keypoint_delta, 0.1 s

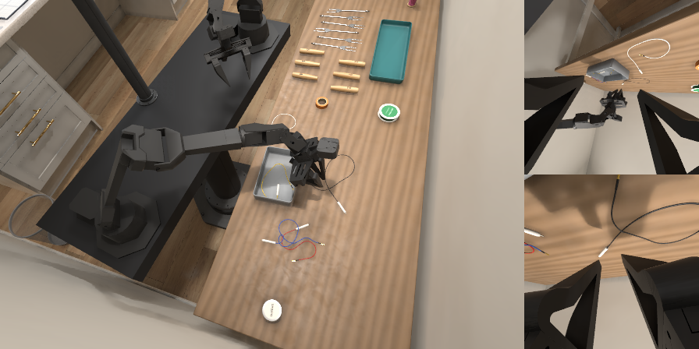R 92 743 361, 53 80 -29, 35 11 93, 26. L -146 653 693, 29 64 -71, 93 0 38, 66. Camera 818, -9 88 46, 99 11 0

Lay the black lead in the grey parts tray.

R524520498493478467514476456 L500500500
